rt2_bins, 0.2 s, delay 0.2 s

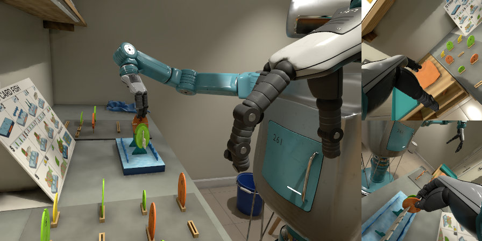R 518 -316 188, -9 1 -100, -17 99 2, 0, tips 15 40 125, 24 55 125, 6 53 126. L 450 289 317, 0 0 -100, -100 0 0, 96, tips 15 12 123, 21 -106 124, 4 -106 125. Base. Camera 623 459 399, -30 -91 -28, -95 29 9

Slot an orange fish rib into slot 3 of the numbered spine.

0 125 128 127 129 121 128 255 128 128 128 128 128 128 128 128 128 128 128 128 128 128 128 0 128 128 128 128 128 128 128 128 128 128 128 128
